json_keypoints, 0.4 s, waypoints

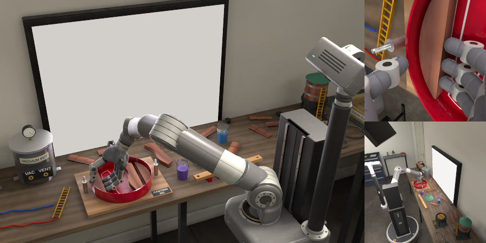R 526 -501 71, 58 1 -82, -82 0 -58, 45, tips 0 -35 176, 30 33 178, 0 33 178, -30 33 178. Base. Camera 776 955 1226, -34 -79 -51, -92 39 1
{"arm": {"points": [456.5, -501.6, 169.5, 552.4, -500.9, 90.3, 498.9, -501.0, 52.6], "thumb": [0.0, -35.5, 175.7], "index": [30.3, 33.2, 178.1], "middle": [0.0, 33.2, 178.0], "ring": [-30.3, 33.3, 177.9]}, "base": [0.0, 0.0, 0.000]}

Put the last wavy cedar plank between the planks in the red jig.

{"arm": {"points": [462.3, -500.3, 257.5, 541.4, -500.3, 161.6, 482.5, -502.3, 134.9], "thumb": [0.0, -35.0, 175.7], "index": [30.3, 32.6, 178.0], "middle": [0.0, 33.3, 177.9], "ring": [-30.3, 33.0, 177.8]}, "base": [0.0, 0.0, 0.001]}
